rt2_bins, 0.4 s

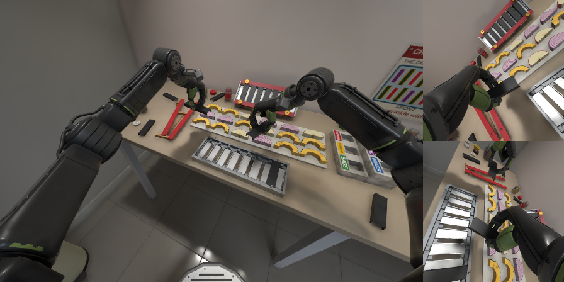R 549 -182 153, 0 -1 -100, 76 65 0, 27, tips 15 26 125, 24 68 125, 6 67 125, -10 43 56, -22 41 51. L 675 59 171, -1 0 -100, -83 56 1, 27, tips 15 -26 124, 23 -68 125, 6 -68 125, -10 -42 56, -22 -42 51. Base. Head 0 44. Camera 107 -1 512, 72 0 -70, 0 -100 0

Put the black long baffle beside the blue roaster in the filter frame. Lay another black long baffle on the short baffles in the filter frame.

0 67 120 78 128 129 193 223 128 128 128 128 128 128 128 128 128 128 128 128 128 128 128 97 114 129 127 126 30 223 128 128 128 128 128 128 128 128 128 128 128 128 128 128 128 128 128 128 128 128
